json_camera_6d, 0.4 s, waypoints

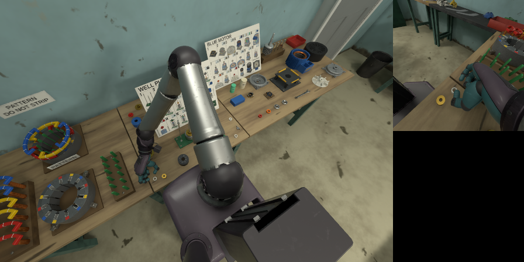R -213 223 788, 34 69 64, -63 67 -39, 15, tips 17 26 107, 17 68 107, 6 44 74, -10 40 66, -21 39 59. Base. Head -31 60. Camera 834, 0 -50 -87
{"arm": {"position": [-0.213, 0.223, 0.788], "rotation": [0.695, 0.273, -0.665, -0.634, 0.669, -0.388], "gripper": 0.015, "thumb": [0.017, 0.026, 0.107], "index": [0.017, 0.068, 0.107], "middle": [0.006, 0.044, 0.074], "ring": [-0.010, 0.040, 0.066], "little": [-0.021, 0.039, 0.059]}, "base": [0.000, 0.000, 0.000], "head": [-0.535, 1.051]}

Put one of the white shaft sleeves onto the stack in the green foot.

{"arm": {"position": [-0.205, 0.245, 0.823], "rotation": [0.701, 0.272, -0.659, -0.627, 0.674, -0.389], "gripper": 0.015, "thumb": [0.018, 0.026, 0.106], "index": [0.017, 0.068, 0.108], "middle": [0.006, 0.044, 0.074], "ring": [-0.010, 0.040, 0.066], "little": [-0.022, 0.039, 0.059]}, "base": [0.000, 0.000, 0.000], "head": [-0.535, 1.051]}
